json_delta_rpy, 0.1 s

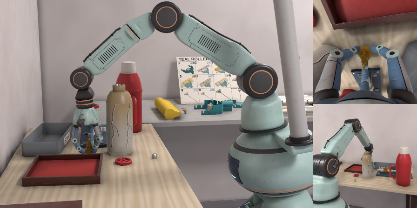R 542 -16 804, -7 -2 -100, 82 -58 -5, 28, tips 0 -21 147, 19 12 147, -19 12 146. Base. Camera 373 1413 1227, -5 -98 -18, -100 5 0

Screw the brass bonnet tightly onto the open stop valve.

{"arm": {"position": {"x": 0.0, "y": 0.0, "z": 2.2}, "grip": 0.09}}
